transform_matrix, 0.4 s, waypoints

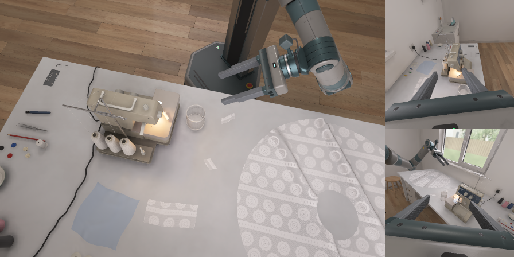R 509 -83 411, 12 93 -35, 99 -11 5, 128. L 499 506 404, 74 -42 -53, -49 -87 1, 78. Camera 795 777 1023, -22 -31 -92, -84 53 2
right matrix: -0.008 0.993 0.116 0.509 0.349 -0.106 0.931 -0.083 0.937 0.048 -0.345 0.411; gripper: 0.128
left matrix: 0.465 -0.487 0.739 0.499 -0.253 -0.873 -0.417 0.506 0.849 0.006 -0.529 0.404; gripper: 0.078

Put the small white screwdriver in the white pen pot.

right matrix: -0.010 0.993 0.116 0.509 0.347 -0.106 0.932 -0.083 0.938 0.049 -0.344 0.411
left matrix: 0.439 -0.691 0.574 0.554 -0.435 -0.723 -0.538 0.452 0.786 -0.013 -0.618 0.287; gripper: 0.054
